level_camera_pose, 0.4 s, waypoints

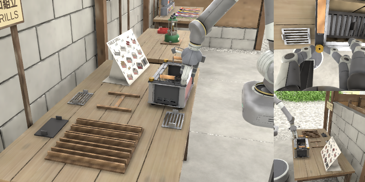R 244 550 1349, -16 98 12, 32 -7 94, 23, tips 0 -24 175, 30 94 177, 0 22 178, -30 94 176. Base. Camera 724, 0 41 91, 100 -1 0
R561638587484598512532493594023t500500500i500500500m500500500r500500500 B500500500

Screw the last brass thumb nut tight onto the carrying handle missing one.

R561638588493599510532493595029t500497500i500502499m500503500r500501499
